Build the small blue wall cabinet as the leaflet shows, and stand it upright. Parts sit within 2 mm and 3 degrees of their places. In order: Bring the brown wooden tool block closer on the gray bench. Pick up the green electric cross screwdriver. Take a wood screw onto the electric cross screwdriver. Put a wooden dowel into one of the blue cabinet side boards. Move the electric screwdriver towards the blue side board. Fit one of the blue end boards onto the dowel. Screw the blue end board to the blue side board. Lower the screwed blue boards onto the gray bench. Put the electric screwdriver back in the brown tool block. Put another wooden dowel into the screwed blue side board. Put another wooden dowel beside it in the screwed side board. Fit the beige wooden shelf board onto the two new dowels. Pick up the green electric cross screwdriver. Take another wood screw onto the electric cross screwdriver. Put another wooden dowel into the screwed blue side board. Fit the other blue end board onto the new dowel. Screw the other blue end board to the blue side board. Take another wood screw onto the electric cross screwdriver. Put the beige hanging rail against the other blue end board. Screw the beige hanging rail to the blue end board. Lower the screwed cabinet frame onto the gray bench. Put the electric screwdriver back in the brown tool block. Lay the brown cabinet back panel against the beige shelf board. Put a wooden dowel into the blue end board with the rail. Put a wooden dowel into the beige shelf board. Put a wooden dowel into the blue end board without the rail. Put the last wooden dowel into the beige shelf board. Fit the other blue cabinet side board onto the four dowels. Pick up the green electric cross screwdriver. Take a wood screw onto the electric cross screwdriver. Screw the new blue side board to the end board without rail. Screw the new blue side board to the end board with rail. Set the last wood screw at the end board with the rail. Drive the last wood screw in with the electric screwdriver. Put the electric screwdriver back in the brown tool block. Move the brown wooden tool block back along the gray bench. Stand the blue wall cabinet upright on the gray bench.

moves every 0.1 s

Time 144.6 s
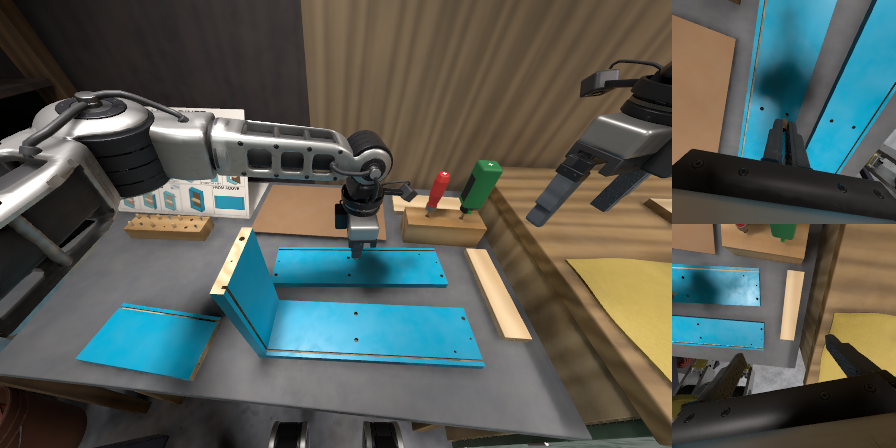C544 R582554311500600500596500527110e625516255 L511596322499600501502501400006e442527307 E500544

L505518454499497499500e503493500
L500516460499497500500e502491499
L497514466500497500500e502492499
L496511472500497500500e502493499
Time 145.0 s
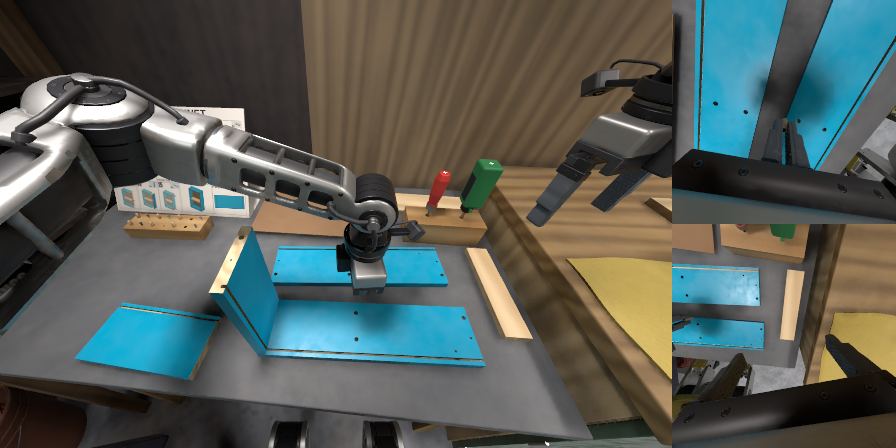C544 R582554310500600500596500527110e625516255 L511602306499600501507501400006e443523306 E500544

L496508479e499495500
L496506486499498500500e499498500
L498503493e499499500
L499501497e499500500
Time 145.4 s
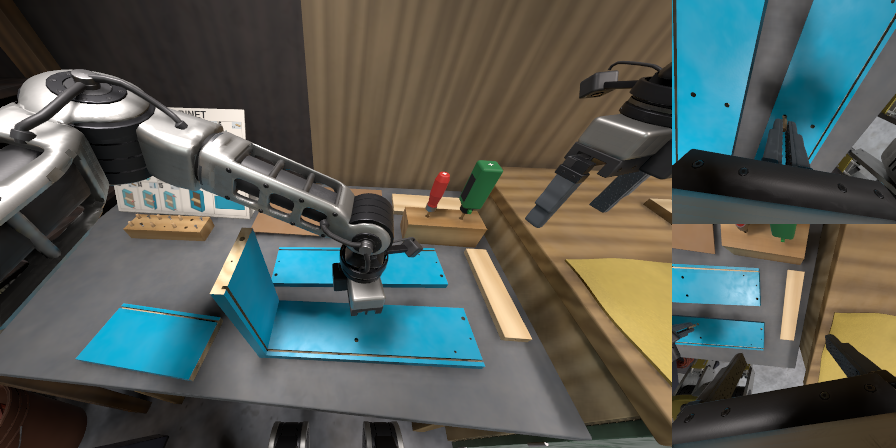C544 R582554311500600500596500527110e625516255 L510604301499600500509500400006e443522306 E500544

Le500499500
hold
hold
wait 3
L500502500
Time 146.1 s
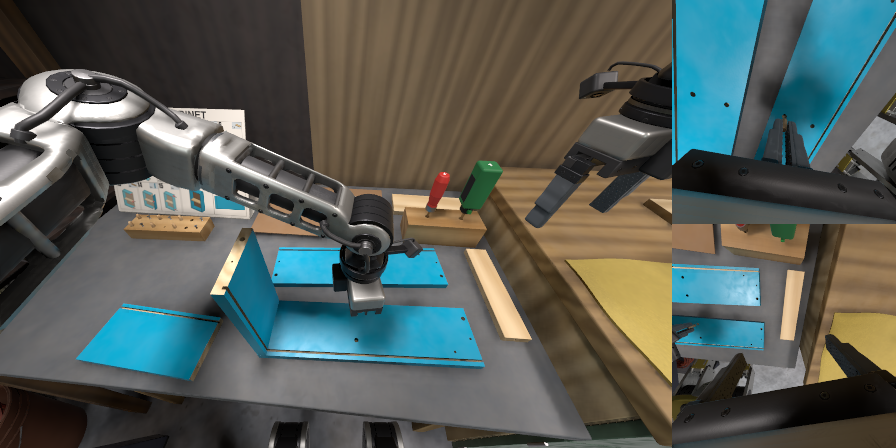C544 R582554311500600500596500527110e625516255 L510605301499600500509500400006e443522306 E500544

L500505500
L500507500
L500507500
L501507500
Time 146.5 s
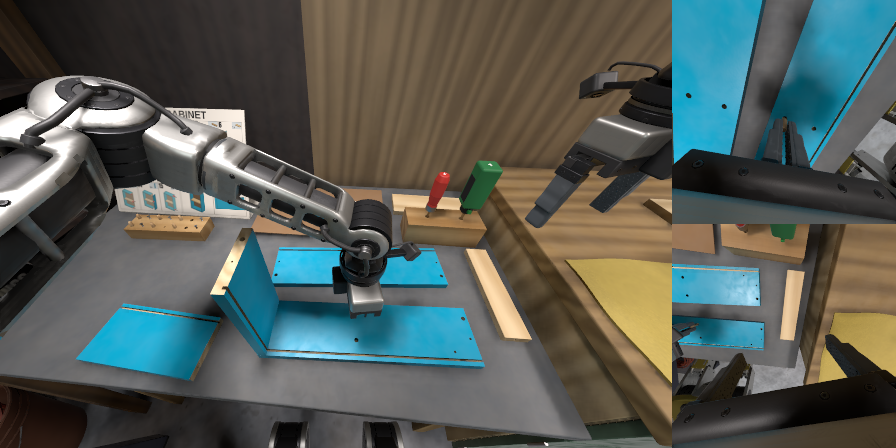C544 R582554311500600500596500527110e625516255 L510607301499600500509500400006e443524306 E500544

L501506500
L500504500
L500504501
hold
